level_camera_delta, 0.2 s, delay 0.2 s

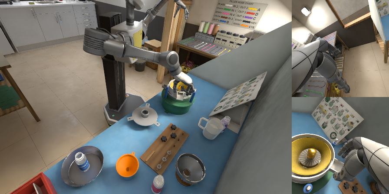R 246 490 645, 1 100 8, 97 0 -22, 57, tips 13 14 134, 25 87 136, 7 87 135, -11 44 71. L 378 267 1631, 0 100 0, -95 0 30, 104, tips 9 10 133, 25 -112 135, 7 -113 135, -11 -113 131. Base. Camera 1464, 4 65 76, 100 -7 0

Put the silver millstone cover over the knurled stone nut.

R480455493499490500504t500499500i500503499m500502500r500500500 L500500500500500500500 B500500500
